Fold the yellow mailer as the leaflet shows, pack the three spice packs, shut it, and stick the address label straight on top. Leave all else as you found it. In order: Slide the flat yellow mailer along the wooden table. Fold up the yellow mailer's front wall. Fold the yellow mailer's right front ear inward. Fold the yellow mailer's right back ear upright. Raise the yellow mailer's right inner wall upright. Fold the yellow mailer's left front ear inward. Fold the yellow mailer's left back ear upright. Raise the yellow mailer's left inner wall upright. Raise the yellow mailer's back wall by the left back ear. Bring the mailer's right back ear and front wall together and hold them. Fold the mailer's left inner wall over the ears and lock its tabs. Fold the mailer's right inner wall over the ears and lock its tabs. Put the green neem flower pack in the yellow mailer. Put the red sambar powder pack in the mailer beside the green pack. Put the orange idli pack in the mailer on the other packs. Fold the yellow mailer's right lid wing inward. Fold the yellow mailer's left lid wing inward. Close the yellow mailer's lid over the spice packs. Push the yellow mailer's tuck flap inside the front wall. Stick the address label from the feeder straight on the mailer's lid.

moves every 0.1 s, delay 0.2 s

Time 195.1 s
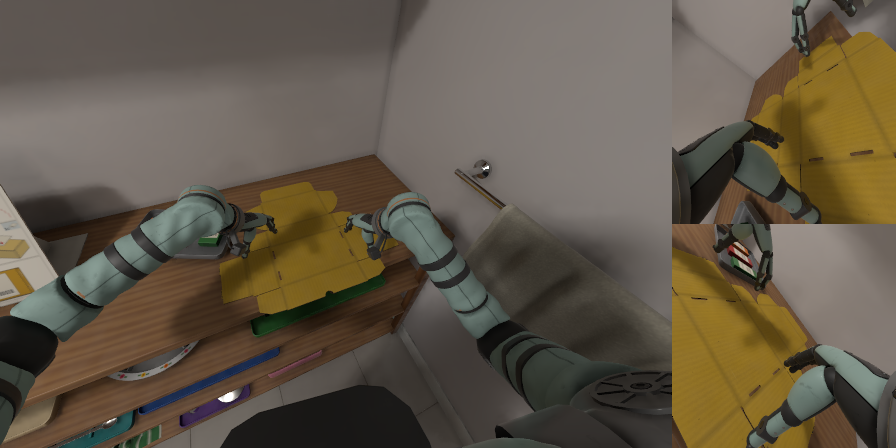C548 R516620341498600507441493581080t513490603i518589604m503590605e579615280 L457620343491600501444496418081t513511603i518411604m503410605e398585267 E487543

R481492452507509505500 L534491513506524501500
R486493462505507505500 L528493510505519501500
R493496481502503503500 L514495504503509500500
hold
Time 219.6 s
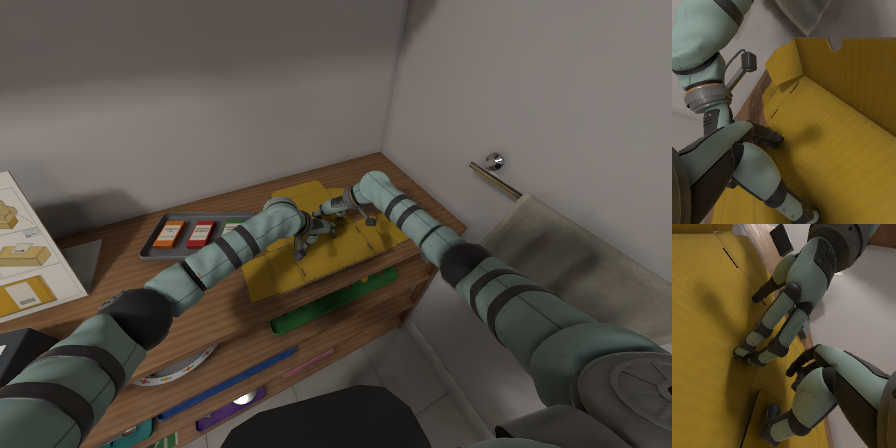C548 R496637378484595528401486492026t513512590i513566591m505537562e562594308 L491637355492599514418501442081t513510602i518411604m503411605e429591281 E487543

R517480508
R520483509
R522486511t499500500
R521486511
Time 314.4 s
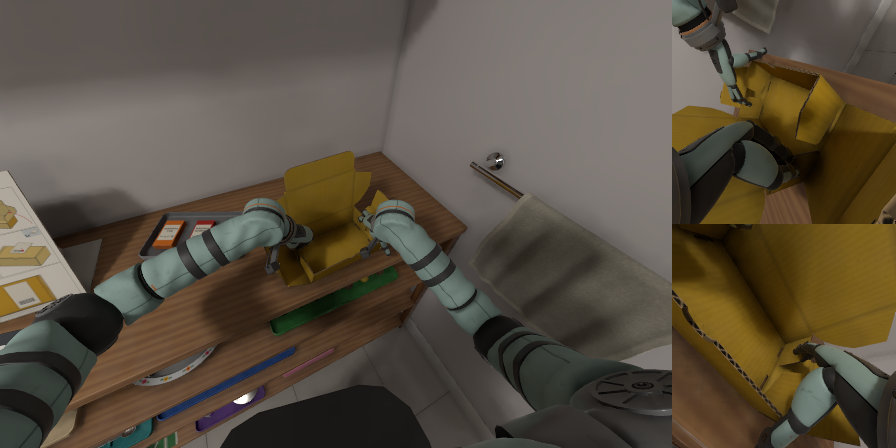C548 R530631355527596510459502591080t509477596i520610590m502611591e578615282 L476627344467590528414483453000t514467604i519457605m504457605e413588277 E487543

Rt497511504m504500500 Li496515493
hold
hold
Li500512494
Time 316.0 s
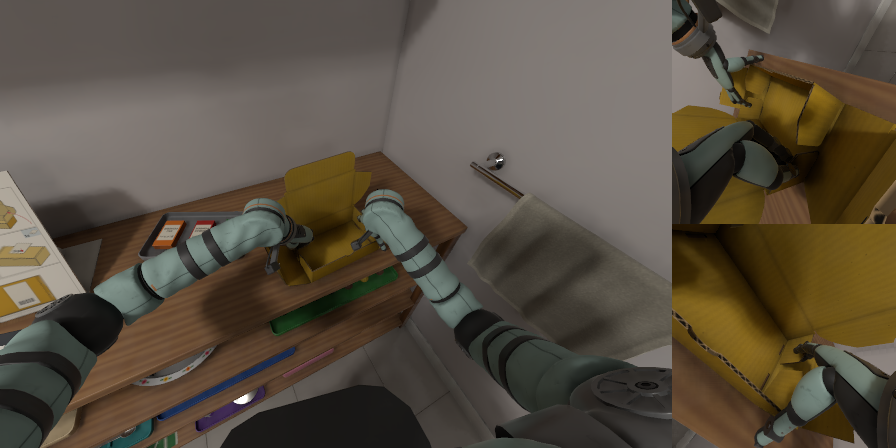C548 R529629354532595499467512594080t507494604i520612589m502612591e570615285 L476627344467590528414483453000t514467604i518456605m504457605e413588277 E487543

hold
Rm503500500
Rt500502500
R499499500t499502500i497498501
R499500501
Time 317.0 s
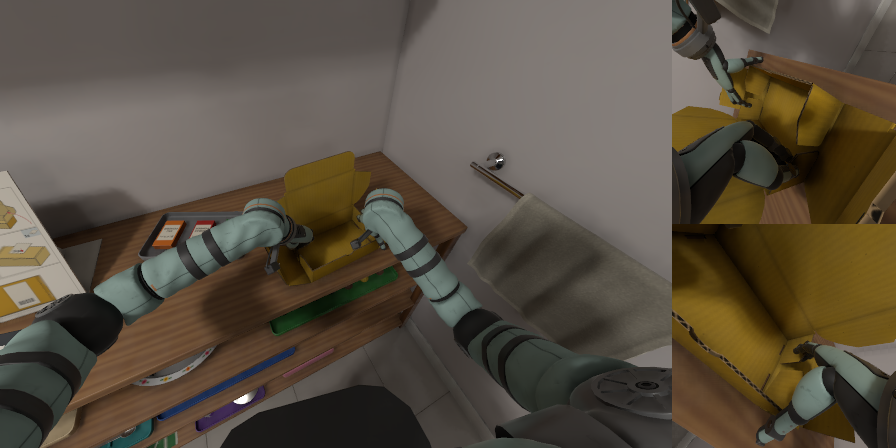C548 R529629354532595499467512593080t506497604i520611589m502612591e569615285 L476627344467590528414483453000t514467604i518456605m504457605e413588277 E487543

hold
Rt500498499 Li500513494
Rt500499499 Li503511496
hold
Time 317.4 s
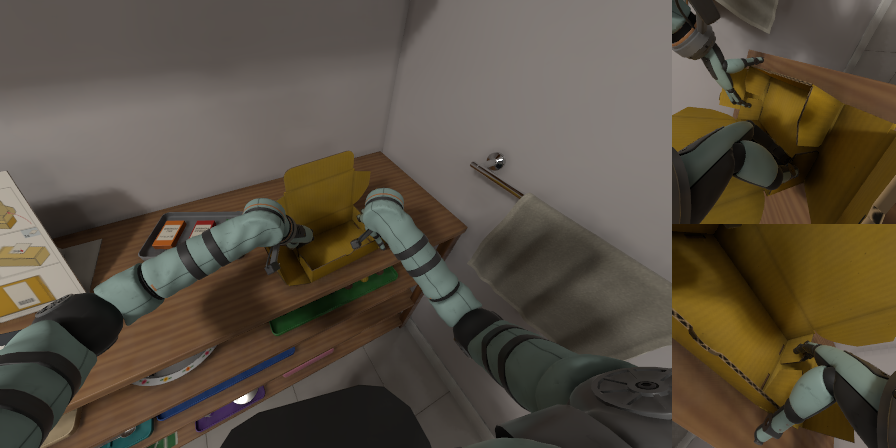C548 R529629354532595499466512593080t508496605i520611589m502613590e569614285 L476627344467590528414483453000t513467604i514457605m504457605e413588277 E487543

Rt501499499i497499500 Li501512495
Rt503499500 Li499515493
Rt503499500
Rt503499500 Li502513494
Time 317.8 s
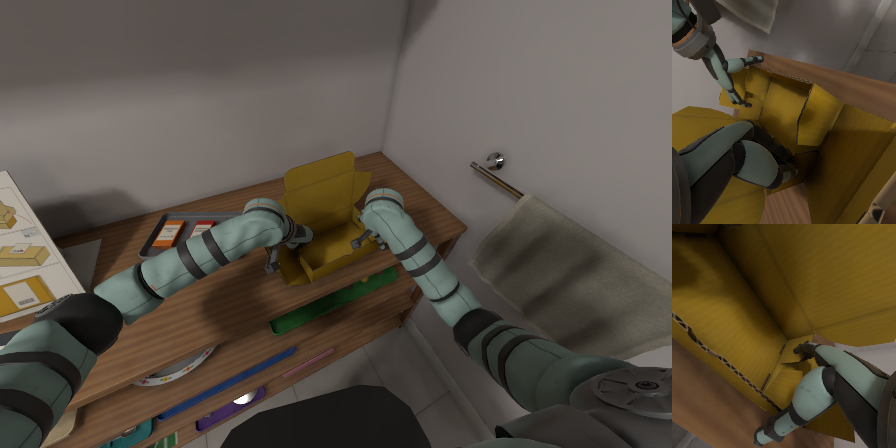C548 R529629354532595499467512593080t508495604i520611589m502613591e569614285 L476627344467590528414483453000t514466604i517456606m504456605e413587277 E487543

Rt504499500
Rt504499500
Rt504499500 Lt502478489i494515492m500503499
Rt503499500
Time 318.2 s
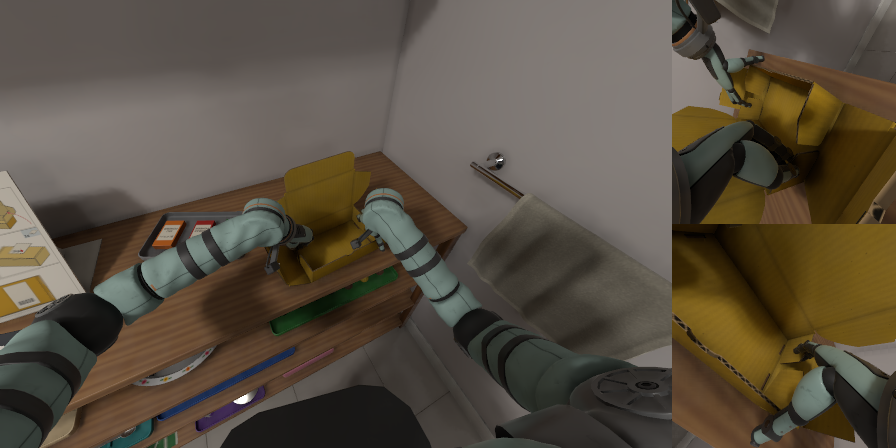C548 R529629354532595499467512593080t511493603i520611589m502613591e569614285 L476627344467590528414483453000t515467604i522457605m504457605e413587277 E487543

hold
Li496514493
hold
R500498500498500498500
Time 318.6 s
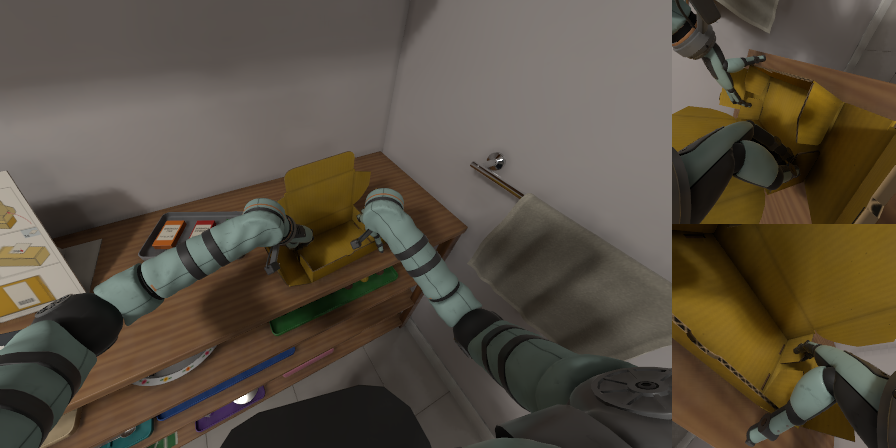C548 R529629354532595499467513593080t515492603i520611589m502613591e569614285 L476627344467590528414483453000t515467604i519457605m504457605e413588277 E487543

R499497500497500498500t500499500
R499497500497500498500
R500497500497500497500
R500497499496500497500
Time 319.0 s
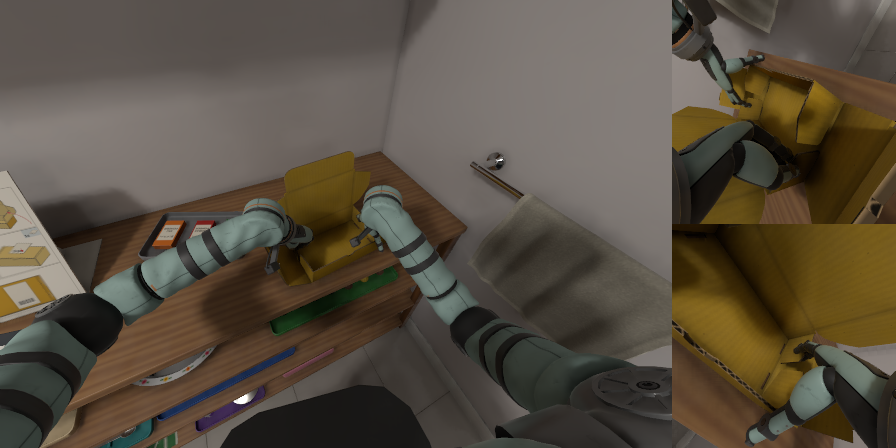C548 R529629354534594496467516593080t515491603i520611589m502613591e568614286 L476627344467590528414483453000t515467604i519457605m504457605e413588277 E487543

R500497499496500498500
hold
hold
hold
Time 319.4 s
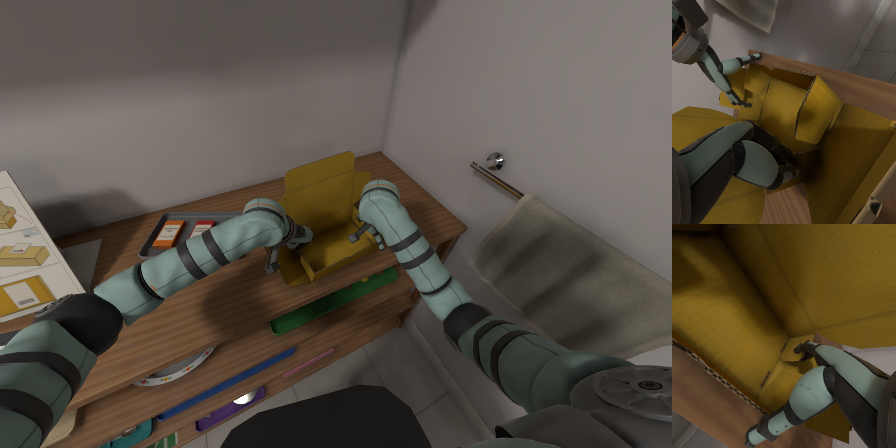C548 R529628354536593492467521592080t515491603i520611588m502613591e565614288 L476627344467590528414483453000t515467604i519457605m504457605e413588277 E487543

Rt490506500
Rt491512502
hold
Rt499503501
Rt500497500
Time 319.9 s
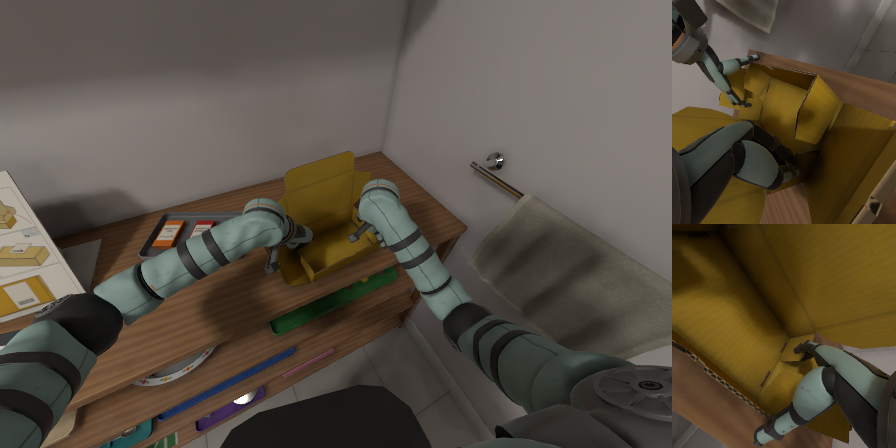C548 R529628354536593492467521592080t507497604i520611588m502613590e565614288 L476627344467590528414483453000t515467604i519457605m504457605e413588277 E487543

Rt501497499
hold
Rt498501500
Rt498501500
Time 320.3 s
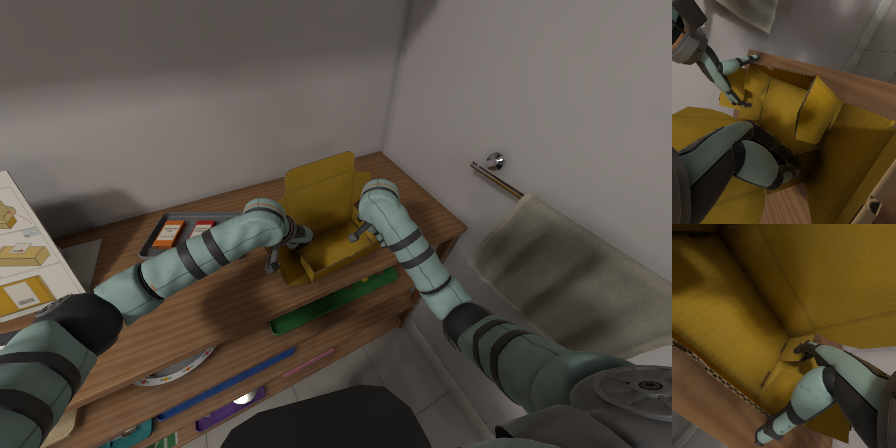C548 R529628354536593492467521592080t507496604i520611588m502613590e565613288 L476627344467590528414483453000t515467604i519457605m504457605e413588277 E487543

Rm503501500
Rt499501500
Rm503500500
Rt494499499i500499500m500499500
Rt497488495i500499500 Lt501478490m500504498
Rt499486494i500500501m500501500
Rt502488495i500501500
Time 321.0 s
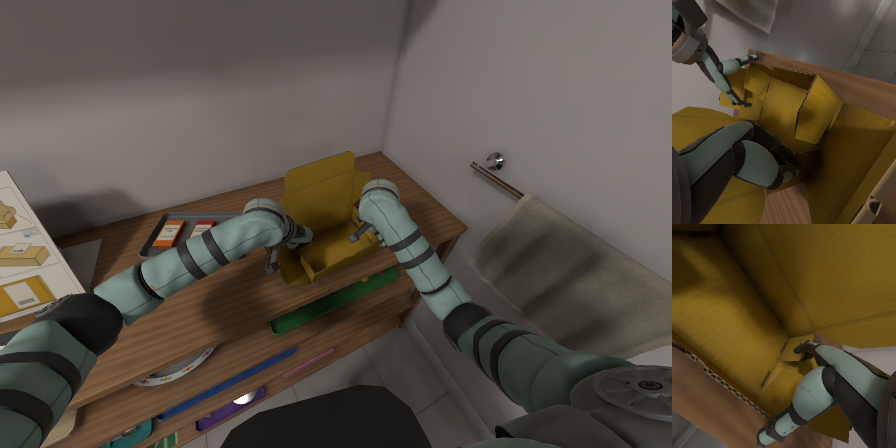C548 R529628354536593492467521592080t504496604i520611588m502613590e565614288 L476627344467590528414483453000t515467604i519457605m504457605e413588277 E487543

hold
Rm501499500
Rm501499500
hold
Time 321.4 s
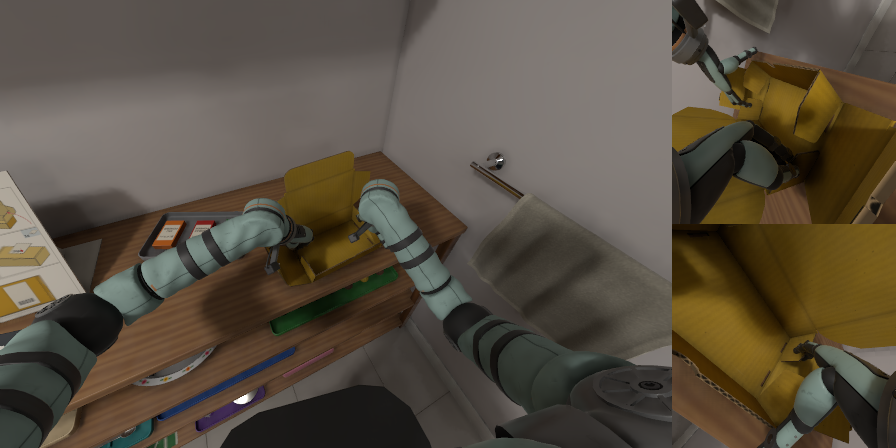C548 R529628354537593492467521592080t504481598i520611589m501614590e565613288 L476627344467590528414483453000t514467604i519457605m504457605e413588277 E487543

Ri499500500m501500500
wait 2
R500498500499500505500t500499500
R500498501498500510500m501501500
R501498501498500512500
R501498500499500513500t500501500m501500500
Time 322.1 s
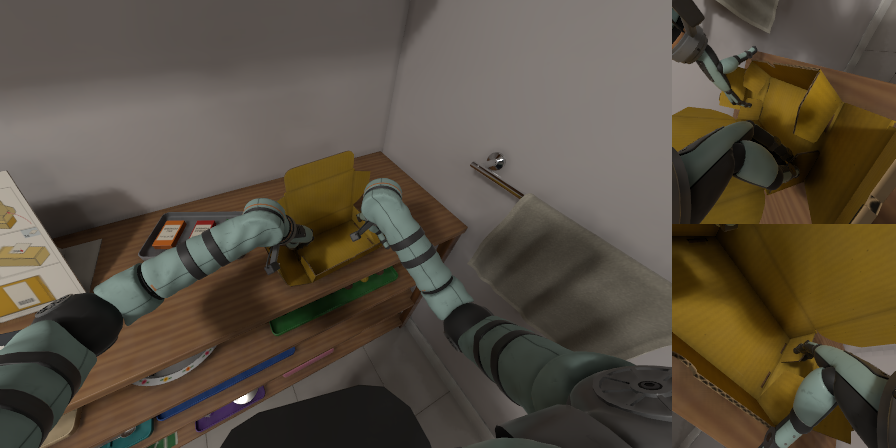C548 R529628354532594491466520592080t504481598i520611589m502613590e565614287 L476627344467590528414483453000t514467604i519457605m504457605e413587277 E487543

R501498500499500513500
R501497501499500512500t498500500
R500492500500500509500t497497498
R499487500502500506500t497496498m499500500
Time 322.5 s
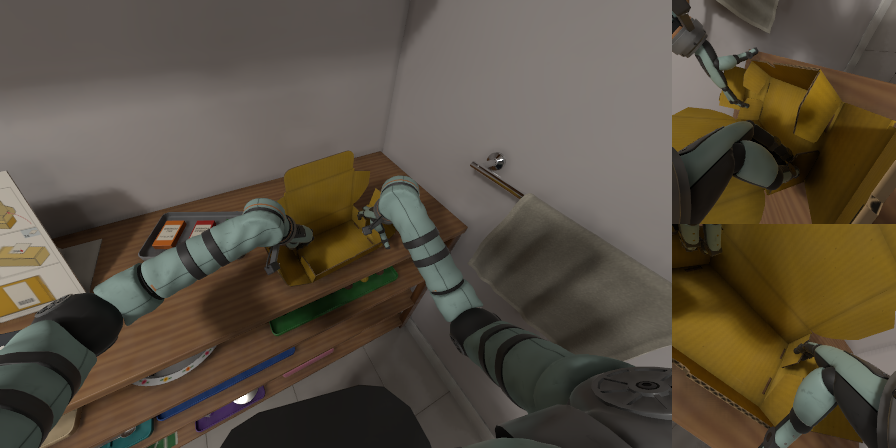C548 R528628355513598488462516591080t504481598i520611589m503614590e568614286 L476627344467590528414483453000t514467604i519457605m504457605e413587277 E487543

R498486503503500504500t497498498
R496489505503500503500t496498498
R497494503t495499498
R499497501
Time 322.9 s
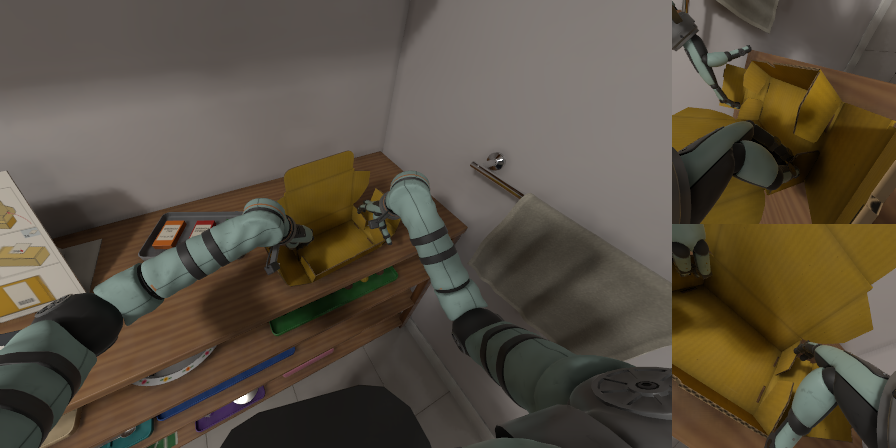C548 R527623356504600491461510592080t500478596i520611589m502614590e569614286 L476627344467590528414483453000t514467604i519457605m504457605e413588277 E487543

Rt497500499
hold
Rt507500501i498491507m502490506
Rt517495498i498497503m502495502
Rt514492496i499501500m501499499
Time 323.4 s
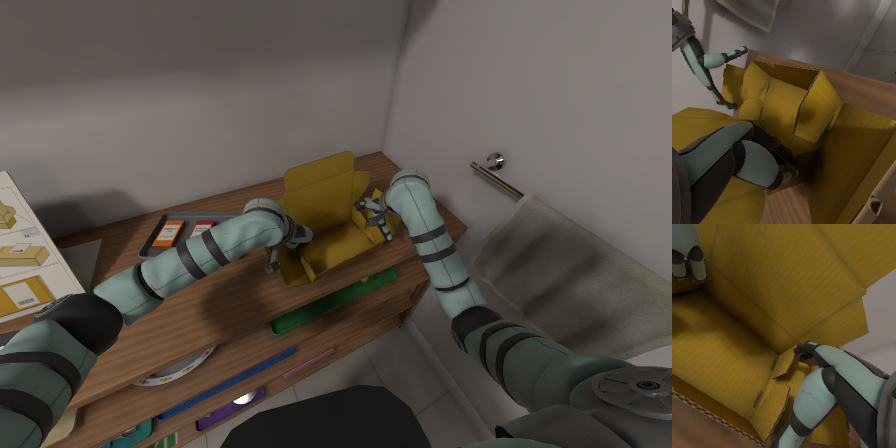C548 R527622357503600492461509592080t495477594i520611589m502614590e569614286 L476627344467590528414483453000t514467604i519457605m504457605e413587277 E487543

Rt510493496i500504497
Rt505496496
Rt501498498
hold
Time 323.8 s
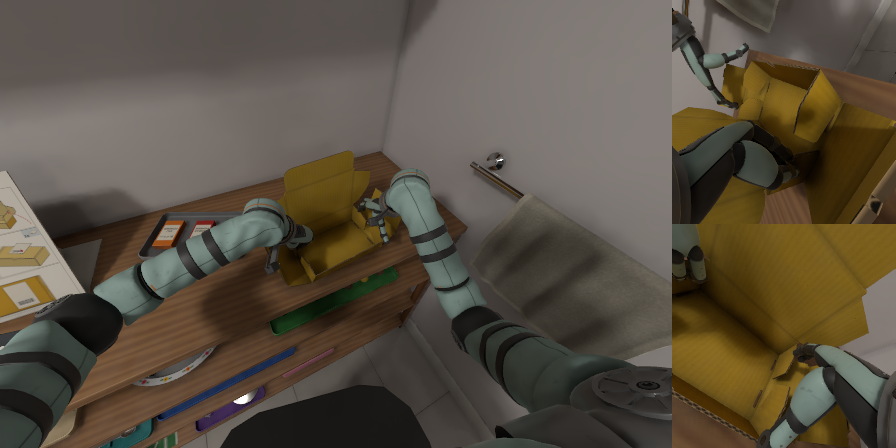C548 R527622357503600492461509592080t510470591i518609591m503610591e569614286 L476627344467590528414483453000t514467604i519457605m504457605e413587277 E487543

Rt501500499
Rt500500499
R499499499t501500500
R498500499499501500500
R498502499498501499500t501500500
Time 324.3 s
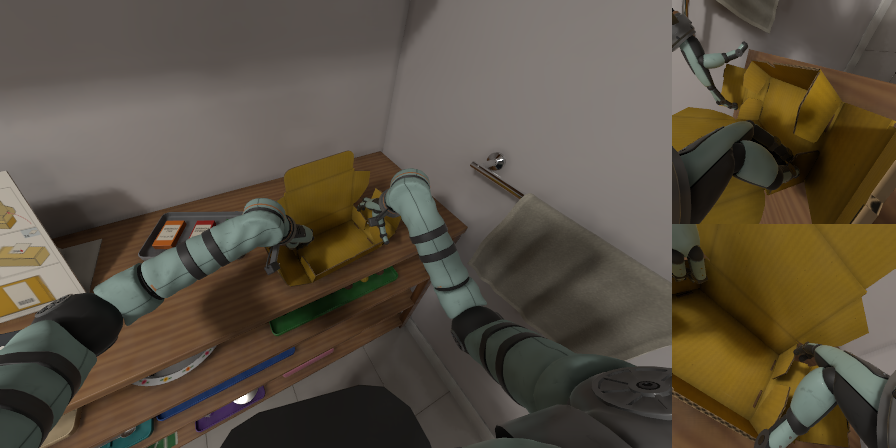C548 R527622357503600492461509592080t512469589i518610590m503611591e569614286 L476627344467590528414483453000t514467604i519457605m504457605e413587277 E487543

R499505499499501499500
R500507499
R500508499
R500508499
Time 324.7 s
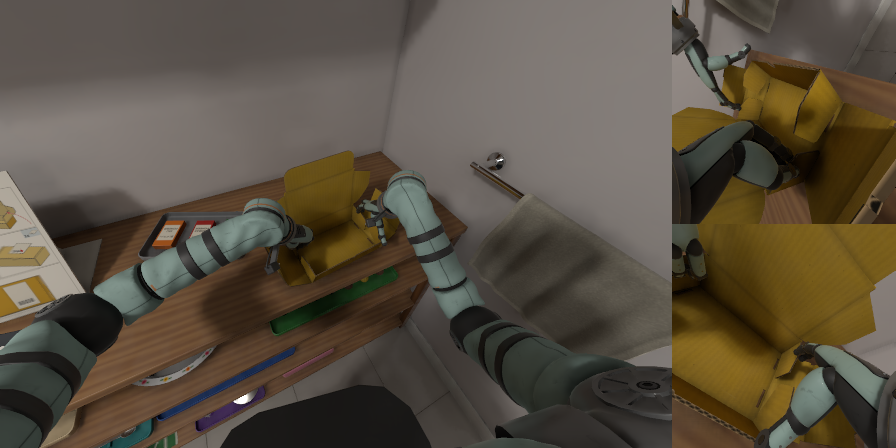C548 R527624357504599490463511592080t513469589i518610590m503611591e568614286 L476627344467590528414483453000t514467604i519457605m504457605e413587277 E487543

R500508500499500500500
R500507500
R500503499
Ri499500500
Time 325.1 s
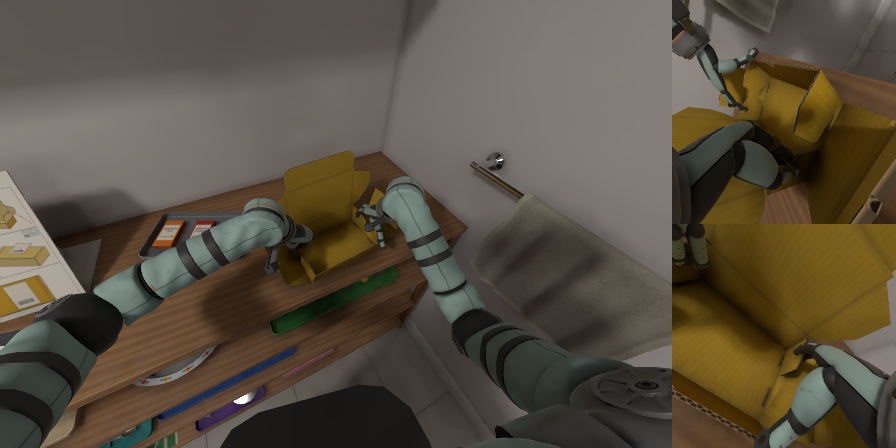C548 R526629357504599489463511592080t513469589i518610590m503611591e569615285 L476627344467590528414483453000t514467604i519457605m504457605e413587277 E487543

hold
hold
R500500500504500495500t499500500
R500502500508500489500
R500503499509500487500
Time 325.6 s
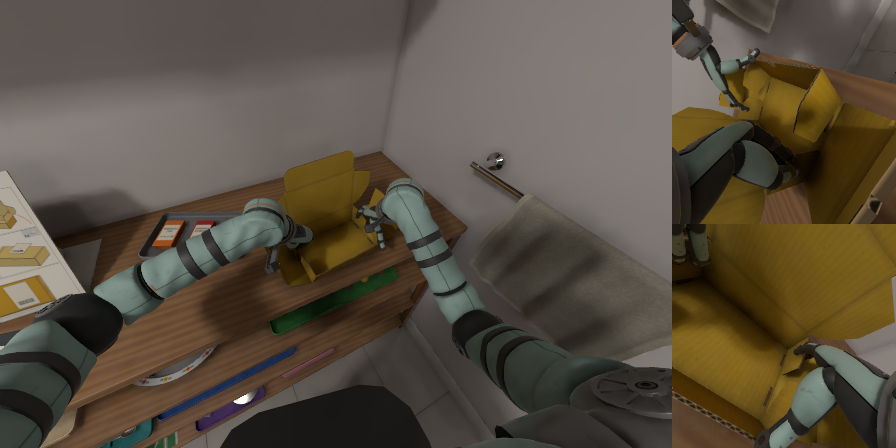C548 R527629357504599489463511592080t513469589i518610590m503611591e569615285 L476627344467590528414483453000t514467604i519457605m504457605e413588277 E487543

R500504500510500488500i498500499
R500505500510500488500t501500500m501500500
R501506501509500489500i497500499
R501506501507500493500t505500501i496500500
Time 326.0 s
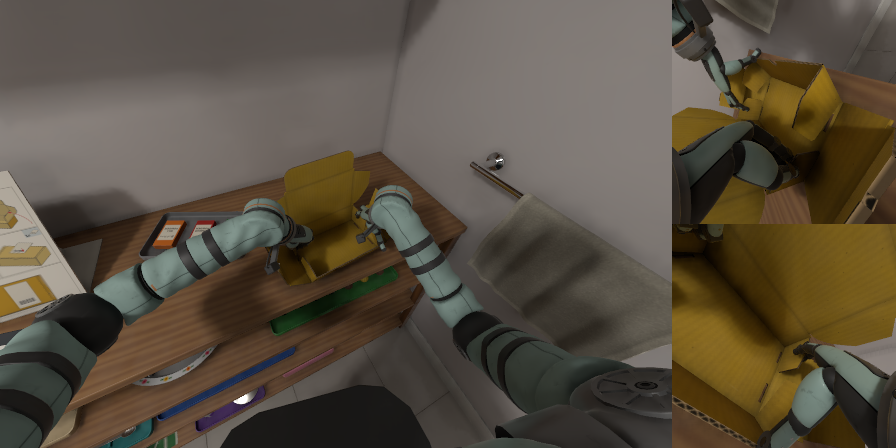C548 R527630358522598501464507593080t510469588i520610590m502611591e569615285 L476627345467590528414483453000t514467604i519457605m504457605e413588277 E487543

Rt506500501
Rt508500501i495499501m503499501
Rt509500501i494499501
Rt504502504
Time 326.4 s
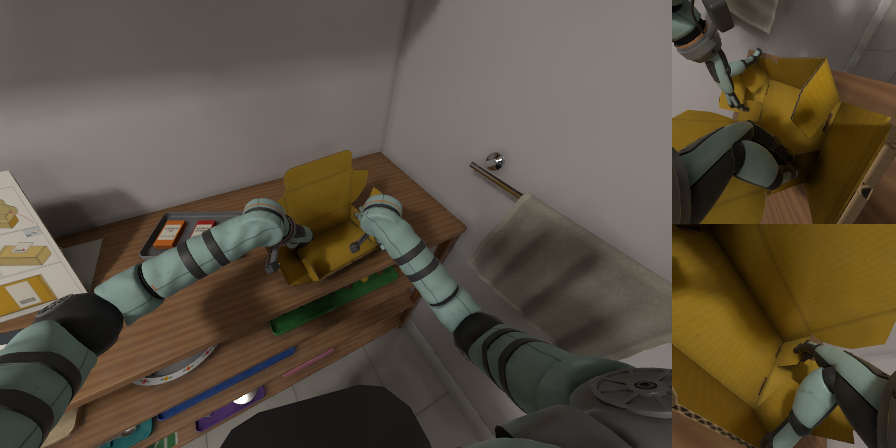C548 R528630358533594509463504593080t507469588i521611589m502611590e570616285 L476627345467590528414483453000t514467604i519457605m504457605e414588278 E487543

Rt502502504
hold
hold
hold
Rt505500501
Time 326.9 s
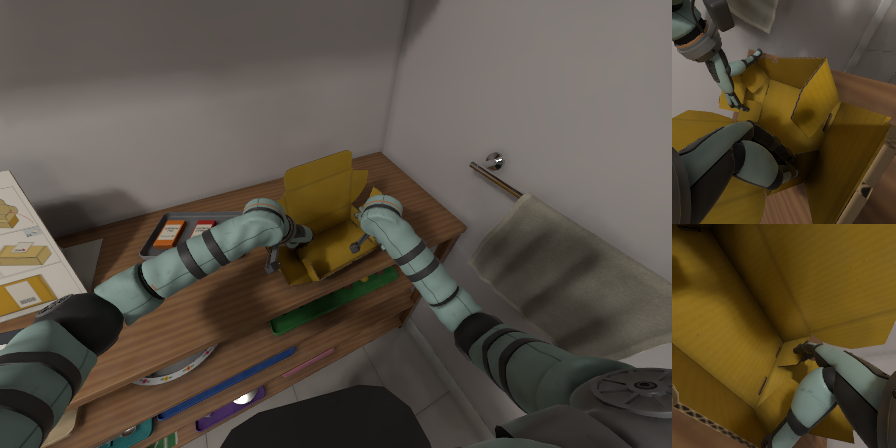C548 R528630358533594509463504593080t505470591i520611589m502612590e570616285 L476627345467590528414483453000t514467604i519457605m504457605e414588278 E487543

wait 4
Rt503500501i497499501m501499501
Rt500500501i499500500m500500501
Rt500500499i500500499m501500500
R501503501t502499499m500499500 Lt503477489m500503499
Ri499500500m500499500
